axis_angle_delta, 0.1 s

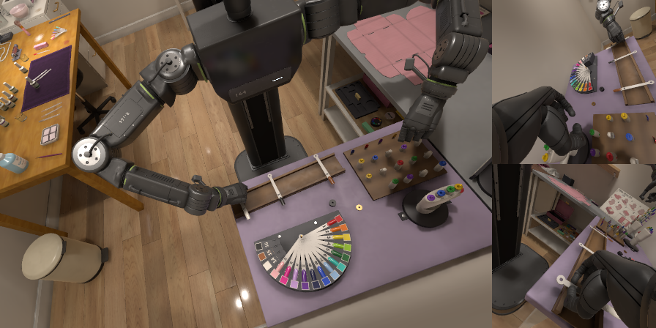R 318 -189 21, -18 -1 -98, -6 100 0, 0, tips 14 28 90, 15 46 92, 6 36 59, -9 34 52, -18 33 47. L 417 282 210, 0 0 -100, -59 80 0, 7, tips 14 -25 91, 15 -53 92, 6 -36 63, -8 -34 55, -18 -33 50. Base. Camera 684 -107 809, -51 -2 -86, 30 93 -20

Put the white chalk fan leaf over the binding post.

right position: 0.0 0.0 0.4; gripper: 0.0; thumb: 0.0 0.3 -0.1; index: 0.0 -0.2 -0.2; middle: 0.0 0.0 0.0; ring: 0.0 0.0 0.0; little: 0.0 0.0 0.0
left position: 0.0 0.0 0.0; gripper: 0.6; thumb: 0.0 0.0 0.0; index: 0.0 0.0 0.0; middle: 0.0 0.0 0.0; ring: 0.0 0.0 0.0; little: 0.0 0.0 -0.1
base: 0.0 0.0 0.0
